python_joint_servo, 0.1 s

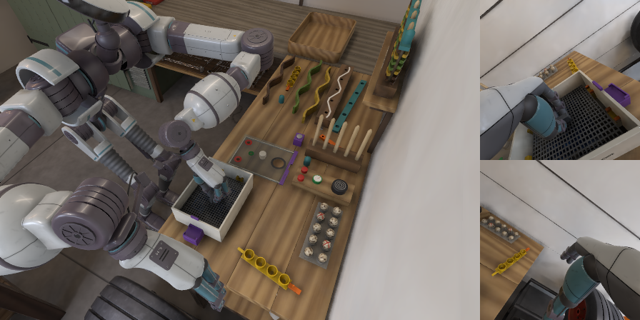R joints 133 74 -82 100 -100 74 -154, 750 -485 283, -1 0 -100, 100 0 -1, 119, tips 21 -14 152, 30 130 154, 6 130 155. L joints 124 12 -99 117 48 -92 105, 612 -176 65, 6 0 -100, -100 3 -6, 6, tips 21 -44 152, 34 -71 154, 9 -71 154. Torso joints 354. Base. Camera 930 -586 880, -29 56 -78, 90 44 -2
right.servo_j([2.329, 1.299, -1.438, 1.748, -1.747, 1.299, -2.680])
right.gripper.move(0.119)
right.move_thumb(0.021, -0.014, 0.152)
right.move_index(0.030, 0.130, 0.154)
right.move_middle(0.006, 0.130, 0.155)
left.servo_j([2.165, 0.218, -1.722, 2.045, 0.844, -1.611, 1.836])
left.gripper.move(0.006)
left.move_thumb(0.021, -0.044, 0.152)
left.move_index(0.034, -0.071, 0.154)
left.move_middle(0.009, -0.071, 0.154)
torso.move(0.354)
base.move(0.000, 0.000, 0.000)

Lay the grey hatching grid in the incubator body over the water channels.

left.servo_j([2.159, 0.219, -1.726, 2.046, 0.838, -1.608, 1.837])
left.gripper.move(0.000)
left.move_thumb(0.022, -0.064, 0.146)
left.move_index(0.031, -0.061, 0.150)
left.move_middle(0.008, -0.060, 0.149)
